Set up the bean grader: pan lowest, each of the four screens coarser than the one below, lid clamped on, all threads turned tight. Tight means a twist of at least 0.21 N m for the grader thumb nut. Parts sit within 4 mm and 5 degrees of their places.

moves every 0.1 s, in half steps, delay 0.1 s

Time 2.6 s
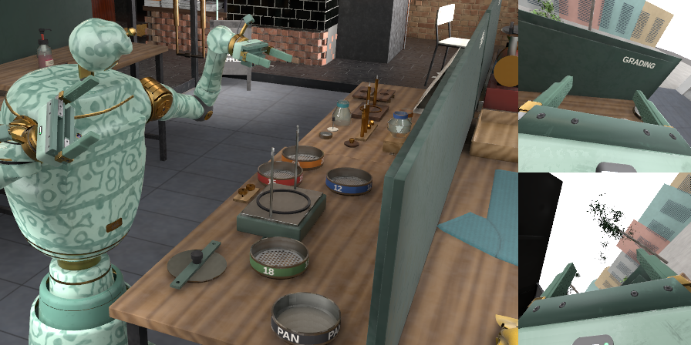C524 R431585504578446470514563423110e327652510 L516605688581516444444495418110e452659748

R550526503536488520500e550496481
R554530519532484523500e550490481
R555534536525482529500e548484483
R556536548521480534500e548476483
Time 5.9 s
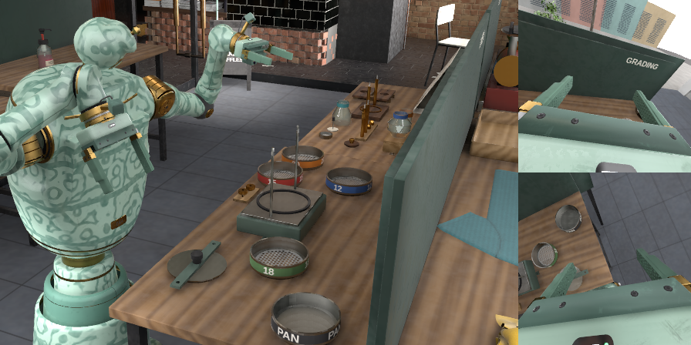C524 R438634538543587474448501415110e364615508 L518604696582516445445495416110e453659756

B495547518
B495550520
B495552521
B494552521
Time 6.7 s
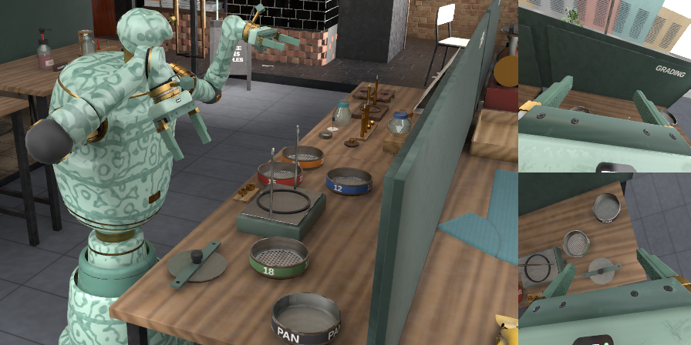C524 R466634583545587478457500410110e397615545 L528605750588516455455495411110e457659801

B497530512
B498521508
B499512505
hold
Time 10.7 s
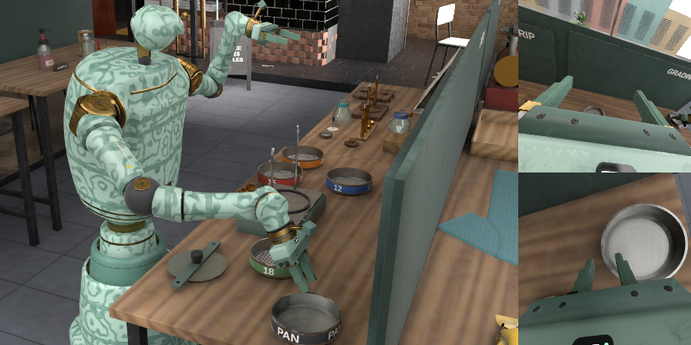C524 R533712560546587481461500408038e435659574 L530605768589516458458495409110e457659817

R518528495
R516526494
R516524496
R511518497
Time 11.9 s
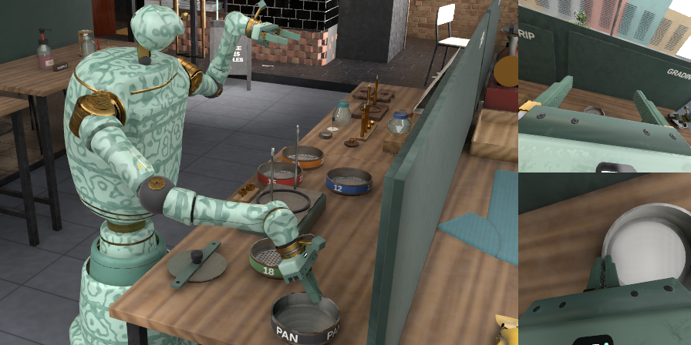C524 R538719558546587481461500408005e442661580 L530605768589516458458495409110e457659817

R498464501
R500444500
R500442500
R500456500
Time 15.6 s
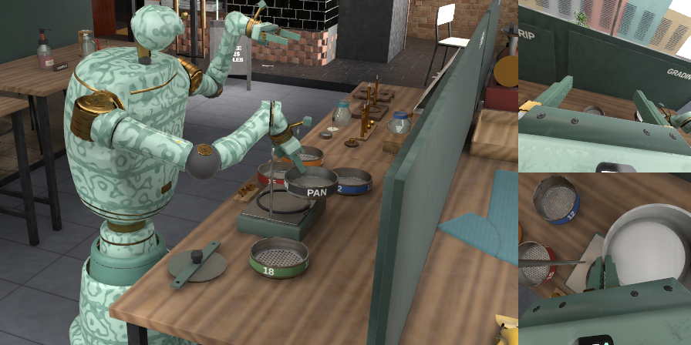C524 R533688683547586519537500407005e466654615 L530605768589516458458495409110e457659817

R417534539499488502500
R441536525
R468536512498496499500
R486524505498498499500
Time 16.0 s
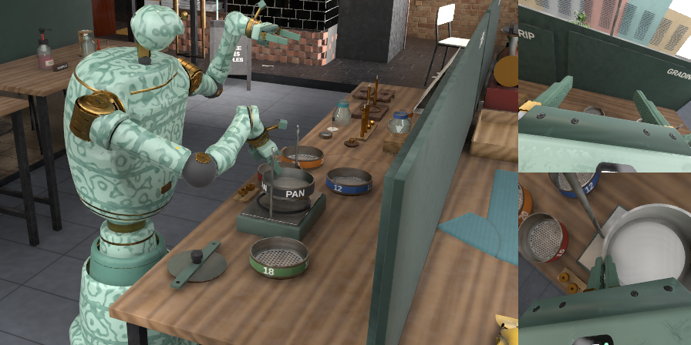C524 R516695692545587523545500411005e463660614 L530605768589516458458495409110e457659817

hold
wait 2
R501498498
R499500498
R497510497
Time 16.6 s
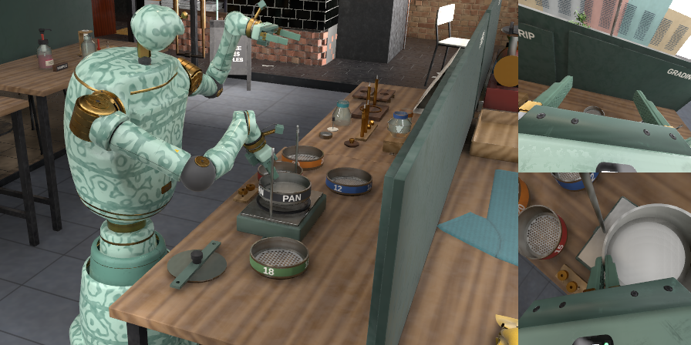C524 R515698692544587523545500411005e463662614 L530605768589516458458495409110e457659817

R495520496
R497522497
R499520498
R499516498
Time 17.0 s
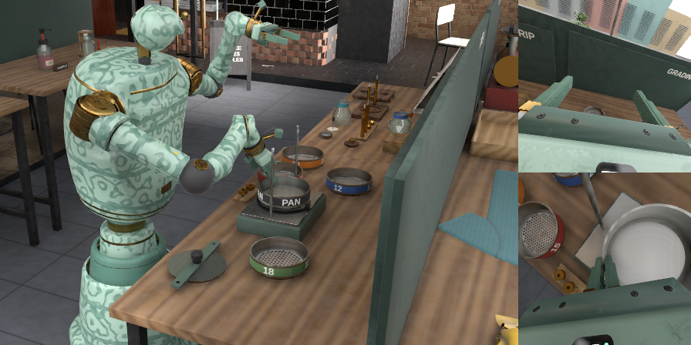C524 R514702692544587523545500411005e462664613 L530605768589516458458495409110e457659817

R498514499
hold
R501506498
hold
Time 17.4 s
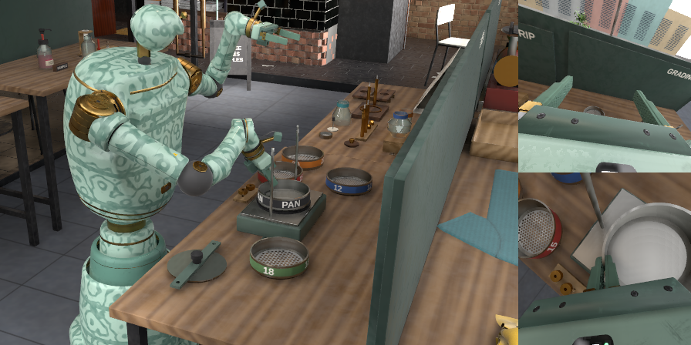C524 R514704692545586522545499411005e461665613 L530604768589516458458495409110e457659817

hold
R500492500504500501500
R500480500508500502500
hold
R498496499502500501500
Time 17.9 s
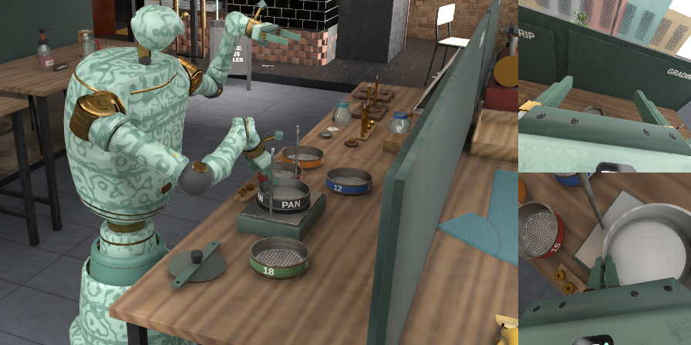C524 R514702692544586525545503411005e461665612 L530605768589516458458495409110e457659817

R496512499
R498518499
hold
hold
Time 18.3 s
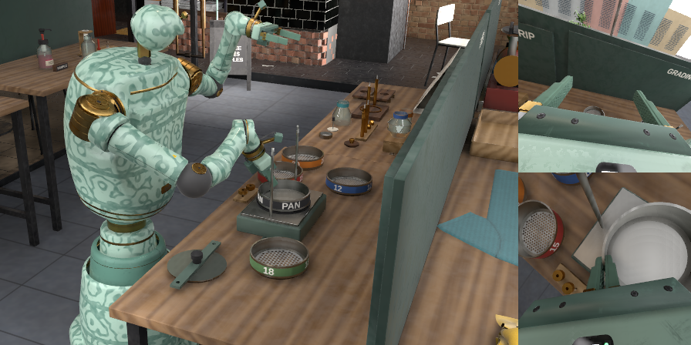C524 R514704692544586525545503411005e460666612 L530604768589516458458495409110e457659817

hold
R498504499502500501500
L500500494501504498500
L500500484501510496500
L502500471501516496500
L503500459502522494500
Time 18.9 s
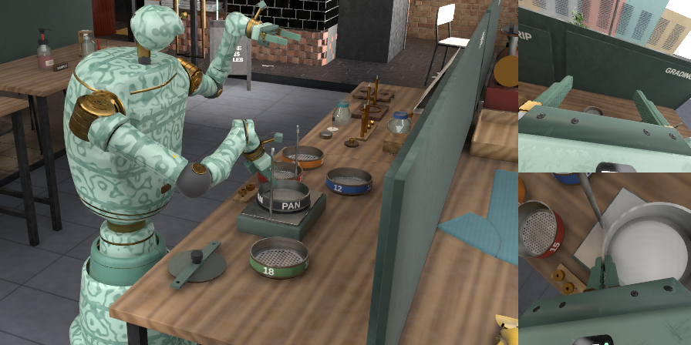C524 R514704692544586525545503411005e460666612 L530605767588515456456496411110e457660817

L502498449499528489500
L500494442496534484500
L497490435493538481500
L494484432489542480500
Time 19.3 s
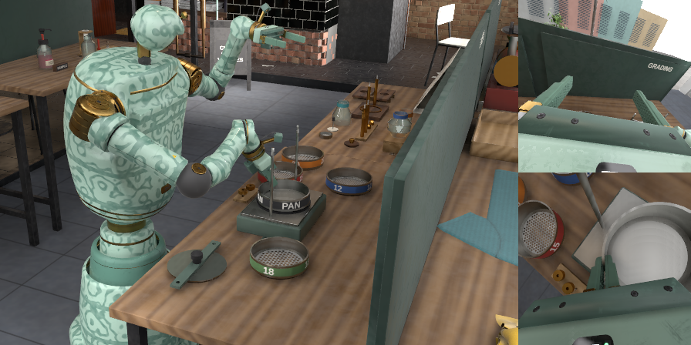C524 R514704692544586525545503411005e460666612 L530604757579509439439499421110e459662815

L490478431482542476500e516516488
L489470435474540474500e516518486
L493462444465538476500e521520483
L500456454456532478500e527522478
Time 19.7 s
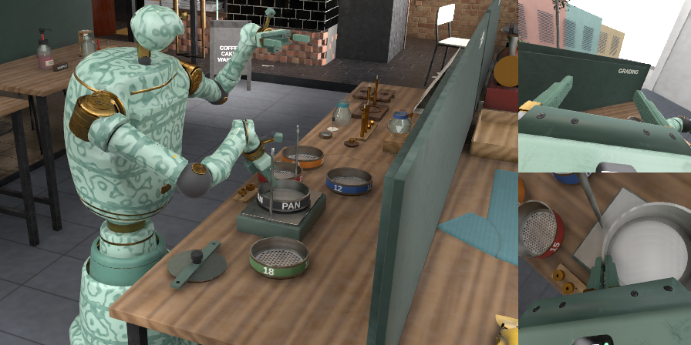C524 R514704692544586525545503411005e460666612 L529600743558489419419503442110e463665813

L513454468449524482500e530522475
L530458481445514489500e532522474
L550470493445506497500e533522472
L573488499445496510500e533520470
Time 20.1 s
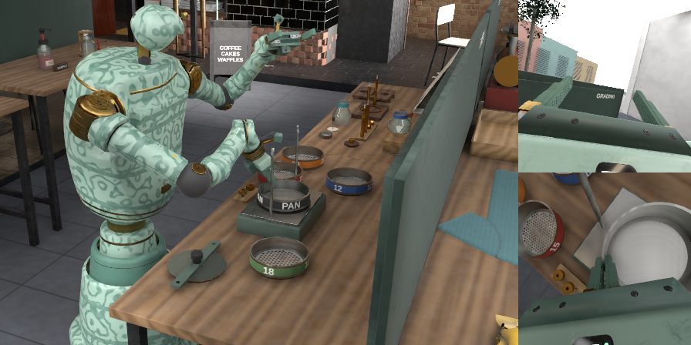C524 R514704692544586525545503411005e460666612 L532591736539455420410497458110e469669808

L594512499450486523500e533518470
L611544489459478534500e536516468
L622580478473474546500e536512468
L625618462488472557500e534508468
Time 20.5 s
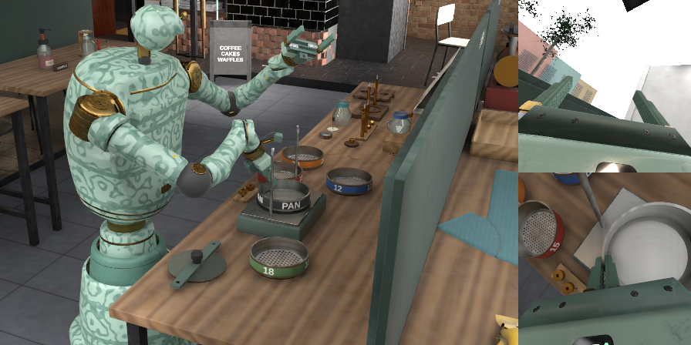C524 R514704692544586525545503411005e460666612 L550593735552436443415469456110e477672802

L613650444505474564500e533504470
L593670434521478568500e535500472
L573682437532482571500e536494475
L552682446541486569500e535486479
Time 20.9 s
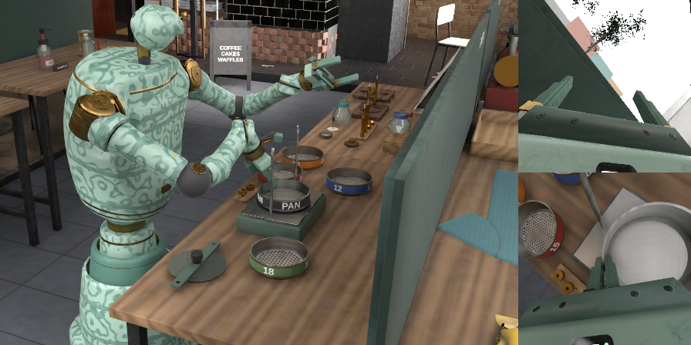C524 R514704692544586525545503411005e460666612 L574621725583466456445439443110e484674794

L530674460548490565500e534480482
L509662474551496562500e531476484
L492648485554502559500e531476486
L477632494554506552500
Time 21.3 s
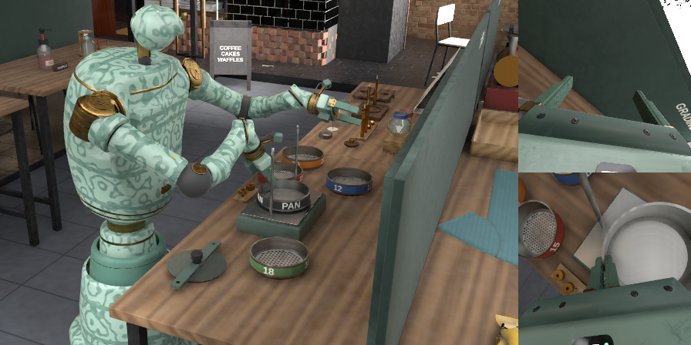C524 R514704692544586525545503411005e460666612 L582658716590521462479444420110e491672790

L468618502553510548500
L462598508550514545500
L459582512545516539500
L458566515538516533500
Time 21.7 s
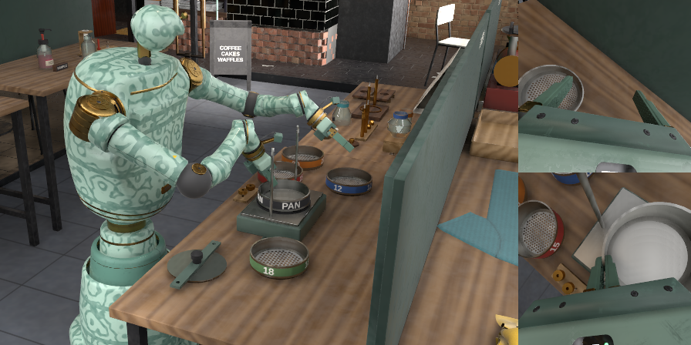C524 R514704692544586525545503411005e460666612 L576683715573563473488473405110e496667787

L463552515533514530500e515484492
L469540516528512525500e514482494
L476528512522510519500
L483518510515508513500
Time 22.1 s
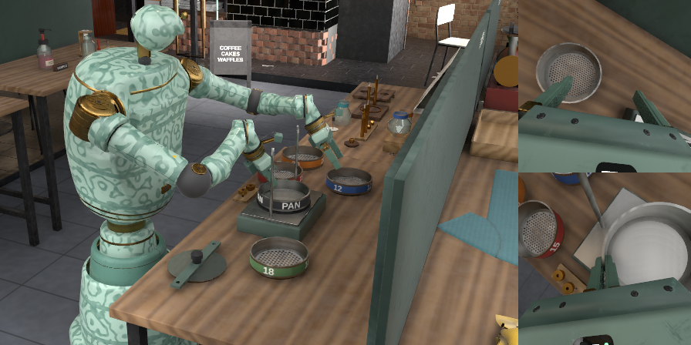C524 R514704692544586526545503411005e460666612 L569695719555582485481494402110e499664786

L490510506508506508500
hold
hold
L498498499
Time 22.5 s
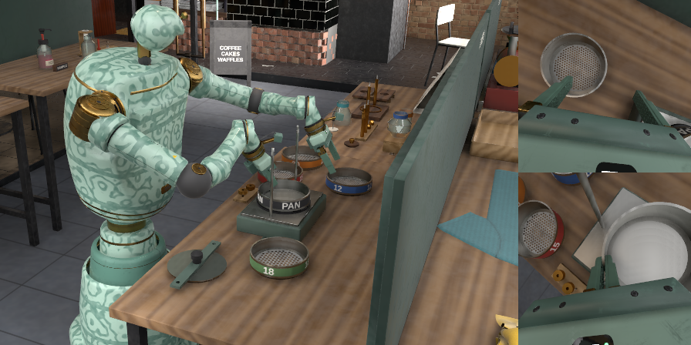C524 R514704692544586526545503411005e460666612 L566698720549587488477500403110e500663785

hold
L500500500500500500485
L507512498
L514526494500500500460
R500504500 L521538491500500500460
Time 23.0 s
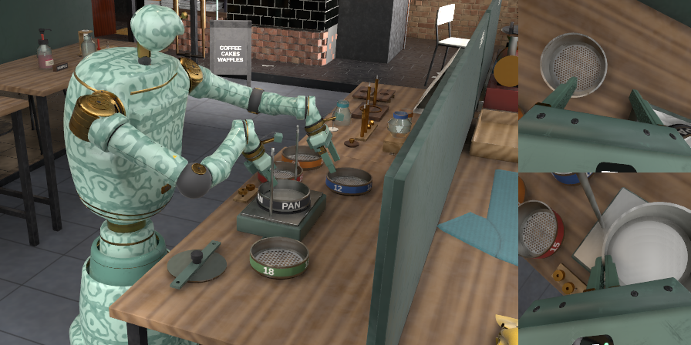C524 R514704692544586526545503411005e460666612 L567699720549587488477500403095e500664785

L525542490500500500473
L522538494
L516530496
L509516498501500498500
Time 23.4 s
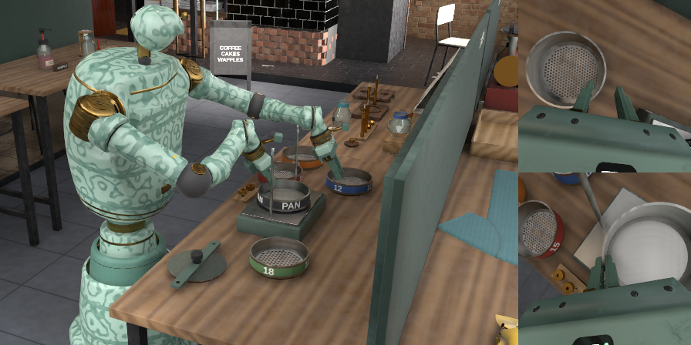C524 R514704692544586526545503411005e460666612 L572707718548587488477500403038e500667780

L502506499
hold
hold
R500504500502500501527
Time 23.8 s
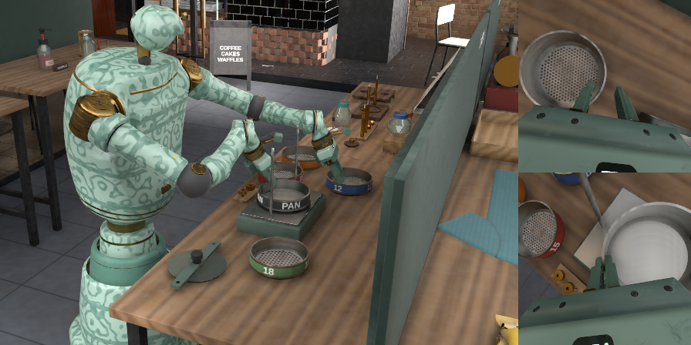C524 R514704692544586526545503411005e460666612 L573709718549587489477500403038e500668780

hold
R500504500
hold
R498496499 L500498500
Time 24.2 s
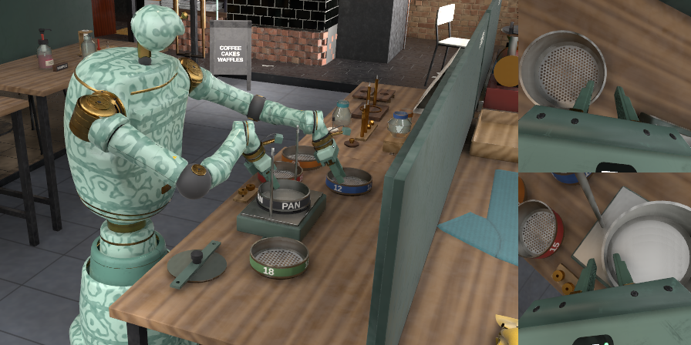C524 R514704692544586526545504411032e460666612 L573709718549587489477500403038e500668780

R498476499 L506508500
R499452498 L511520497
R486440482500502500500 L514526495
R471442457499504502503 L515528498
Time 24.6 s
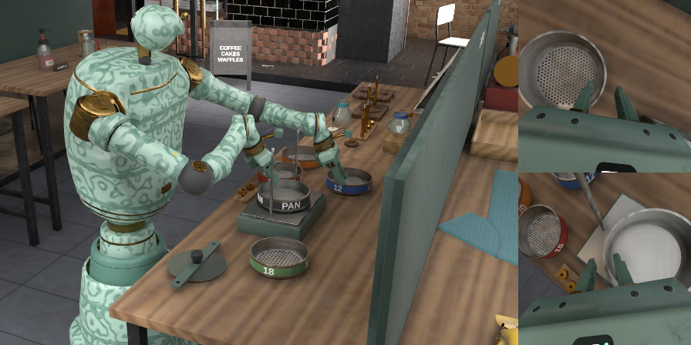C524 R514698691544586526545504411032e461664611 L575712717549587489477500403038e500669779

R455464429499504502500 L514526495
R448490411498506499500 L512522495500500500462
R446510402498508499500 L507514498
R446518402498508501503
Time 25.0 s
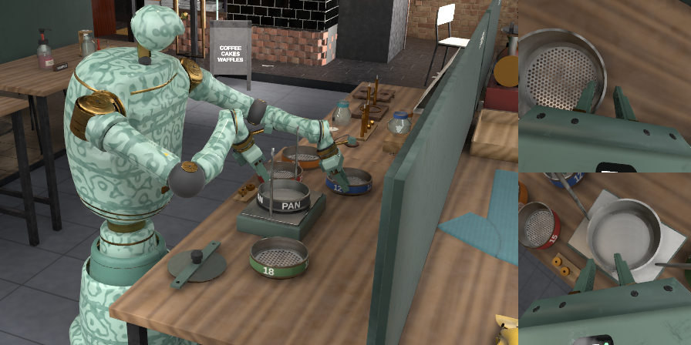C524 R505692676546586524542503409035e457659598 L578717717548587489477500403018e501671775

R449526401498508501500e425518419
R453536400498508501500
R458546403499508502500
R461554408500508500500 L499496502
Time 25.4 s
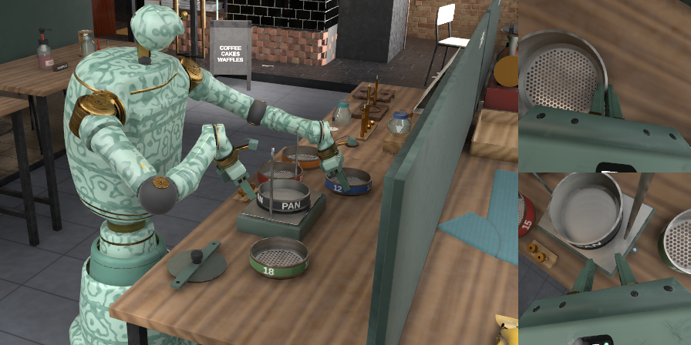C524 R495698655546586521536503407038e442662581 L578717717548587488477499403004e501671775

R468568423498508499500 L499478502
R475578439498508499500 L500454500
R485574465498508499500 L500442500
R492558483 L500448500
